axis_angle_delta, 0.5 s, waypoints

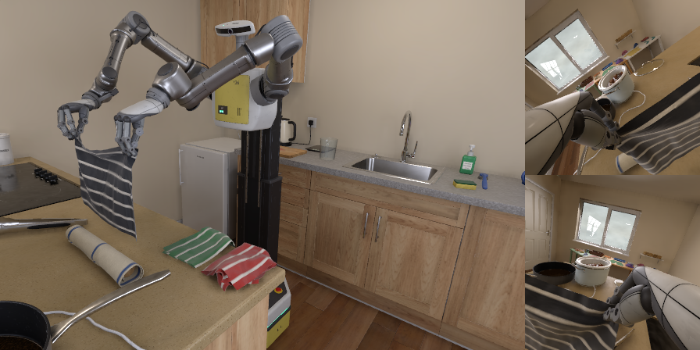R 782 -96 1212, 27 40 -88, 96 0 29, 0, tips 17 44 135, 25 54 136, 7 54 136, -11 51 131. L 783 242 1213, 13 -3 -99, -99 0 -13, 0, tips 18 -45 135, 27 -55 136, 6 -54 136, -11 -52 132. Base. Camera 1222 1023 1400, -77 -58 -28, -61 79 4

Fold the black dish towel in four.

right position: 0.0 -0.9 -1.2; rotation: -0.96 0.03 -0.27 7.2; gripper: 0.1; thumb: 0.2 1.8 -0.7; index: -0.3 -1.1 -0.5; middle: -0.1 -0.5 -0.2
left position: 0.0 -0.5 -1.2; rotation: -0.42 -0.90 -0.11 2.6; thumb: 0.2 -1.9 -0.7; index: -0.4 1.2 -0.5; middle: 0.0 0.5 -0.3
base: 0.0 0.0 0.0
